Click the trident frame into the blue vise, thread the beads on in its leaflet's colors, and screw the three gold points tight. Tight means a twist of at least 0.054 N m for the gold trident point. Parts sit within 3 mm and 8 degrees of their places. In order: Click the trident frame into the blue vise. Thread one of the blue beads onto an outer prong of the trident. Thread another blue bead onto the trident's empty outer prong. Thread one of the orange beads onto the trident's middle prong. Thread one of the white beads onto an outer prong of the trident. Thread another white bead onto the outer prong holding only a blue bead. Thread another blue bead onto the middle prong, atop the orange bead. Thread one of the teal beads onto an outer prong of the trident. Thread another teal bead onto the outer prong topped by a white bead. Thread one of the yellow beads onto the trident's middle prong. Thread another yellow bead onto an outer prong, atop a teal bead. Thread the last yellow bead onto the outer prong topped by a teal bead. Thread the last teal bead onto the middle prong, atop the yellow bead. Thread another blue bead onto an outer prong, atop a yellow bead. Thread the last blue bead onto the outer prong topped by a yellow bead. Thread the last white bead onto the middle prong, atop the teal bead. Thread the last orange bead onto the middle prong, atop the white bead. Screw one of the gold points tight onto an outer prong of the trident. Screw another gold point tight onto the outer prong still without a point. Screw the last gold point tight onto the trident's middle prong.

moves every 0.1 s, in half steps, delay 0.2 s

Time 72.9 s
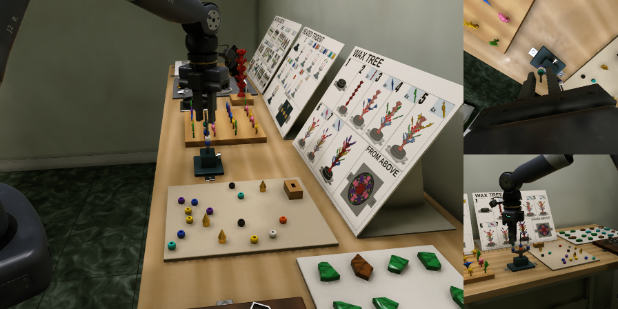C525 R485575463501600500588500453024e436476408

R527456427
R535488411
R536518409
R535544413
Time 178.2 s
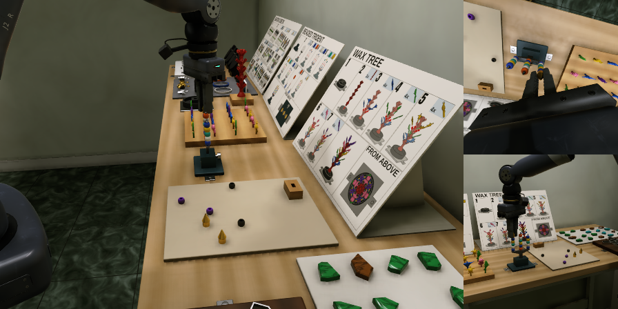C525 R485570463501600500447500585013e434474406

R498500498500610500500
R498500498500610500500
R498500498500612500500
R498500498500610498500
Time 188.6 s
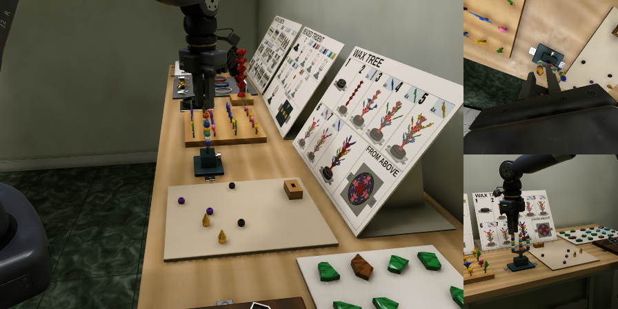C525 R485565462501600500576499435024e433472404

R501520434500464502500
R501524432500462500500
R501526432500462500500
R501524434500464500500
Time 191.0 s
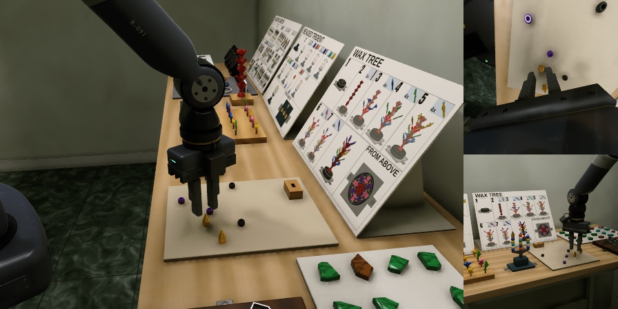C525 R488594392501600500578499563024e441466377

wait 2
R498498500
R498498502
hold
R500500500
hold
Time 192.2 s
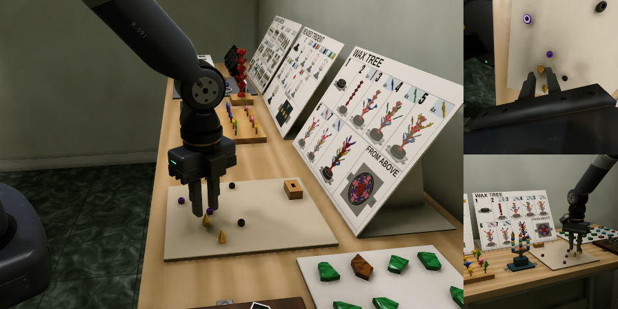C525 R488595392501600501578499562024e441467377

R500526500
R500518500
R500508500
hold
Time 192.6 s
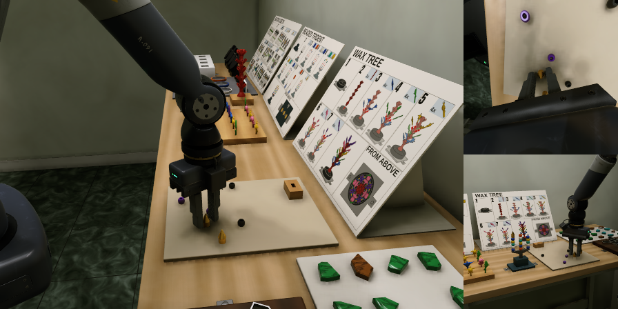C525 R488601392501600501578499562024e446470378

hold
R498500498500500500476
hold
hold
R500498500
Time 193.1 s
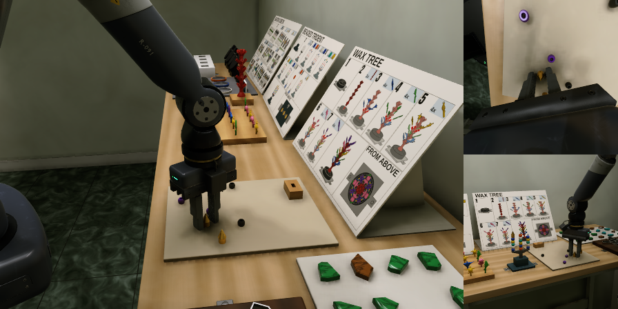C525 R488601392501600501578499562020e447470378

hold
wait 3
R498486500
R498472504500496500500
R499464516500486500500
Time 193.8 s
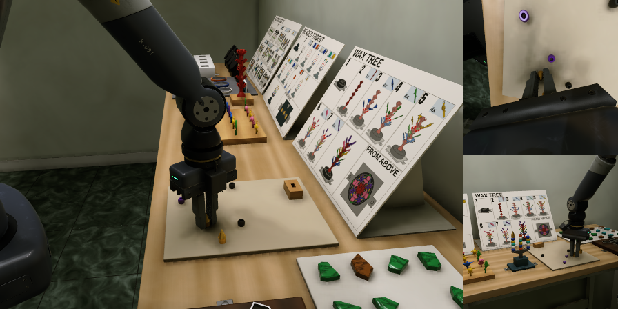C525 R488601392501600501578499562013e447470378

R499462532500474500500
R500464544500468500500
R498468548500464500500
R498470548500462500500
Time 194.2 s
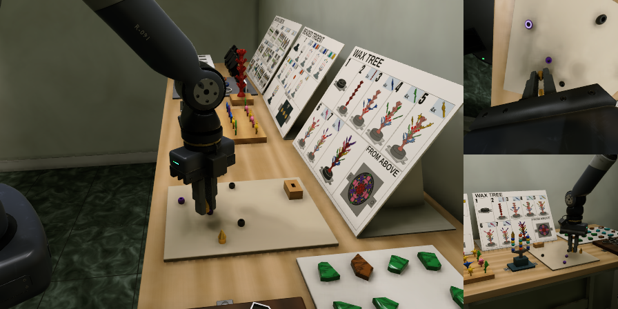C525 R488594396501600500571499570013e442467379

R498470548500462500500
R498468550502464500500
R498470550502464500500
R500470548500462500500
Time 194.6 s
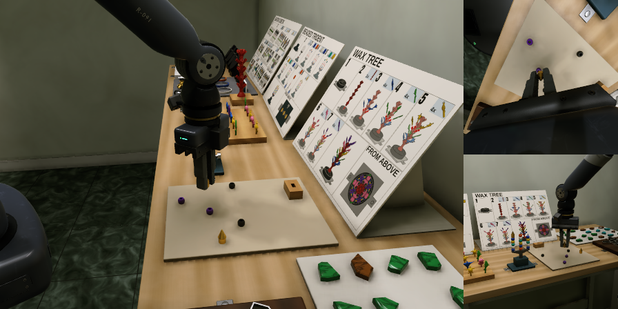C525 R488587407501600500549500587013e437466382

R498470548500462500500
R498470548500464500500
R498468550500464500500
R500468550500462500500
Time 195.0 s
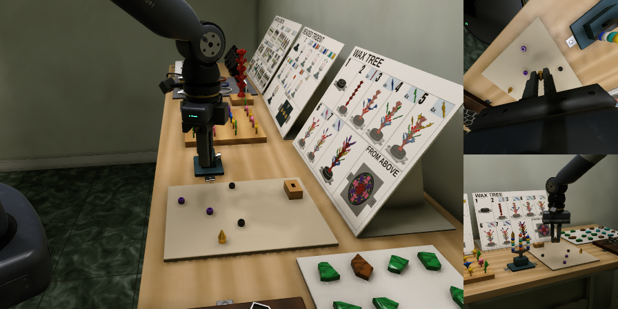C525 R487581418501600500522500598013e434465386

R500470548502462500500
R498470548502464500500
R498470548500464500500
R498472548500462500500
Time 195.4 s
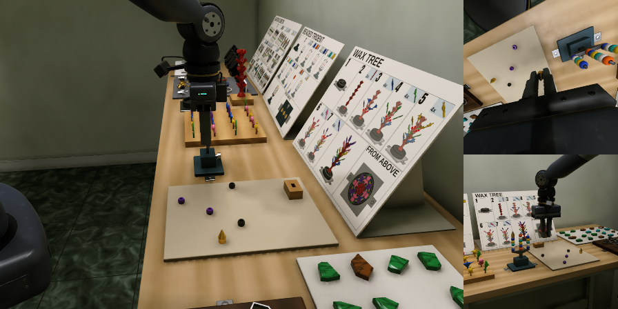C525 R487574429501600500494500600013e432465389

R498474548500462500500
R498480546500466500500
R498488542500470500500
R499498530500480502500
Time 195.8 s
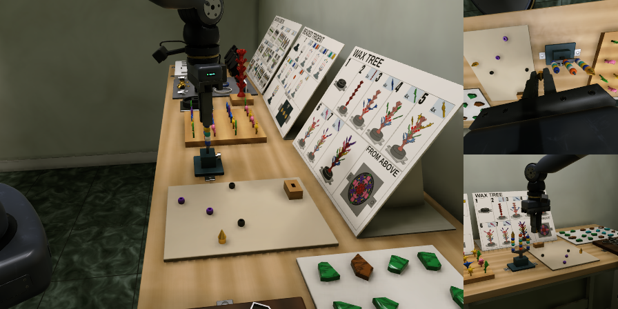C525 R487568440501600500465500594013e431466393

R499506516502488500500
R500506504
hold
hold
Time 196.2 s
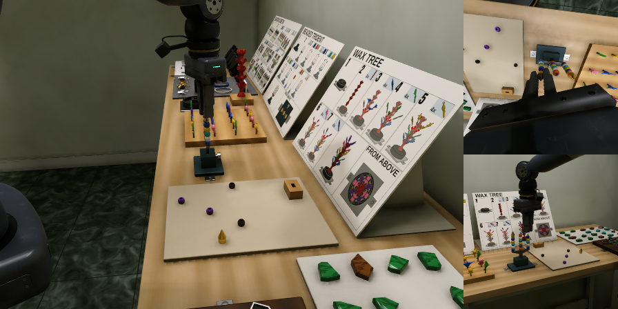C525 R486567447501600500451500587013e432468396

hold
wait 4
R500504496
R500508496
R500512498
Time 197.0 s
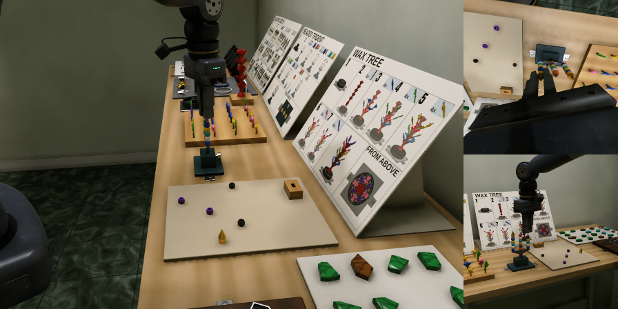C525 R486568447501600501450500587013e432468396

R500510500
R500506498
R500502498500500500500
hold
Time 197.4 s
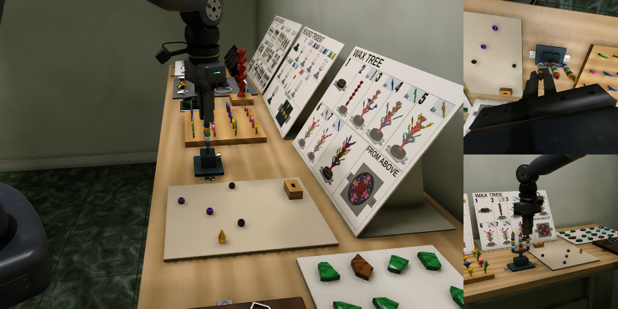C525 R486570447501600501450500587013e433469397

hold
R500502498500546500500
R500502498500592500500
R500502498500608500500
R500502498500612500500
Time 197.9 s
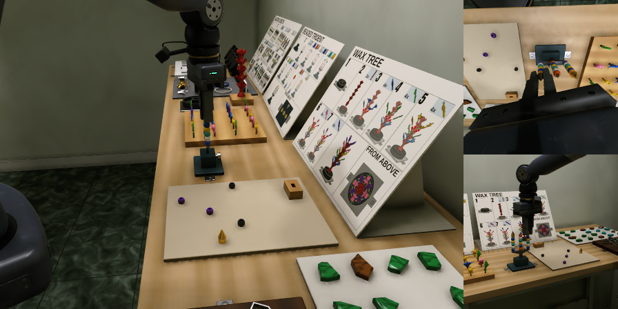C525 R486570447501600501472499596013e433469397

R500502498500612500500
R500502498500610500500
R500502498500610500500
R500502498500610500500
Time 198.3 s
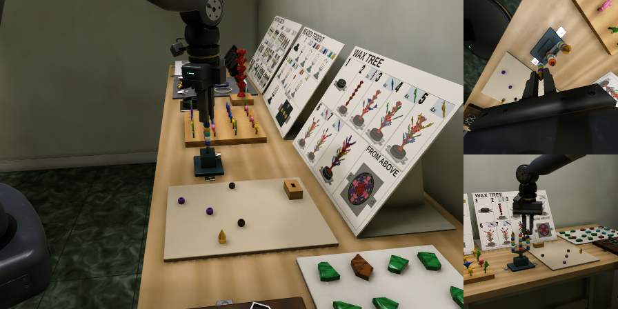C525 R486570447501600501552499585013e433469397

R500502498500610500500
R500502498500612500500
R500502498502612500500
R500502498502612500500
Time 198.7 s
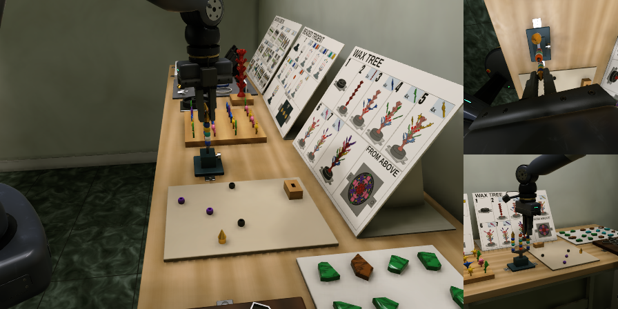C525 R486570447501600500598499520013e433469397

R500502498500612500500
R500502498500610500500
R500502498500610500500
R500502498500610500500
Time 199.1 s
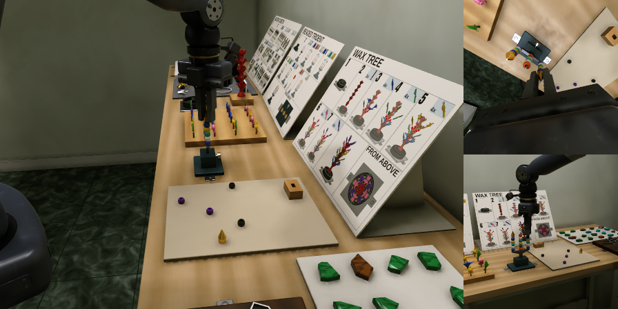C525 R486570447501600500580500440013e433469397

R500502498500612500500
R500502498500612500500
R500502498500610500500
R500502498500610500500
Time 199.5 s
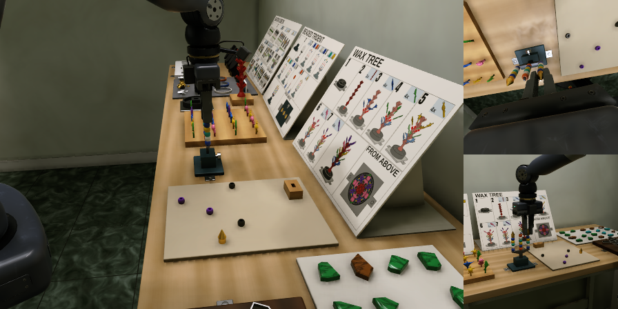C525 R486570447501600500509500400013e433469397

R500502498500610498500
R500502498500612498500
R500502498500610500500
R500502498502612500500
